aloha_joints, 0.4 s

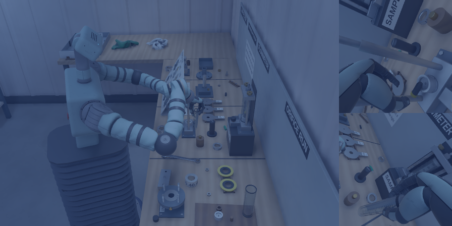R joints 63 55 -37 113 91 -109 84, 515 -168 262, 0 0 -100, 98 18 0, 17, tips 13 24 104, 20 53 105, 6 54 105. L joints 63 30 -58 94 56 -98 69, 554 59 111, 14 31 -94, -91 41 0, 15, tips 13 -20 104, 13 -59 105, 5 -36 62. Torso joints 284. Base. Camera 51 -1377 1148, 22 80 -56, 96 -29 -4
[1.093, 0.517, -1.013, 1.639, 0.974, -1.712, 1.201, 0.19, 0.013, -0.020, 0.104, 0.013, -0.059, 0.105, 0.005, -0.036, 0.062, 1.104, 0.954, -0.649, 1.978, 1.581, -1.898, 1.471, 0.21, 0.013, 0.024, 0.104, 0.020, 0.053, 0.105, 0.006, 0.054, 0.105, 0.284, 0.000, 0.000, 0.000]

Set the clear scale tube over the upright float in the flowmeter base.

[1.079, 0.508, -1.028, 1.624, 0.944, -1.691, 1.197, 0.19, 0.013, -0.019, 0.104, 0.013, -0.058, 0.105, 0.004, -0.036, 0.062, 1.104, 0.954, -0.649, 1.978, 1.581, -1.899, 1.471, 0.02, 0.014, 0.034, 0.102, 0.019, 0.048, 0.103, 0.005, 0.048, 0.103, 0.284, 0.000, 0.000, 0.000]
